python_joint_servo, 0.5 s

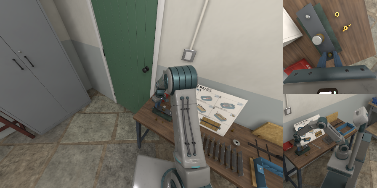R joints -21 38 -9 99 8 44 145, 573 131 71, 0 1 -100, -68 73 1, 22. Torso joints 492. Base. Camera 5 166 710, 72 14 -67, 19 -98 0
arm.servo_j([-0.361, 0.660, -0.155, 1.725, 0.146, 0.770, 2.528])
arm.gripper.move(0.022)
torso.move(0.492)
base.move(0.000, 0.000, 0.000)

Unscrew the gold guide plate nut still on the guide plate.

arm.servo_j([-0.403, 0.666, -0.212, 1.723, 0.194, 0.776, 2.770])
arm.gripper.move(0.000)
